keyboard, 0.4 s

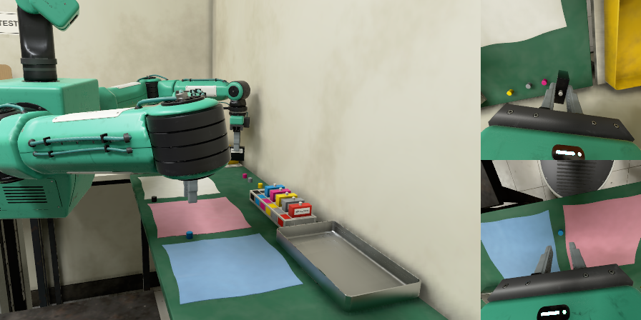R -111 317 892, 0 100 0, -34 0 94, 34. L -6 324 1449, 0 100 0, 6 0 100, 21. Base. Camera 428, 1 25 97, 100 -2 0

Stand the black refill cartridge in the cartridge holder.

L> d20 r25 s59 q5 x4
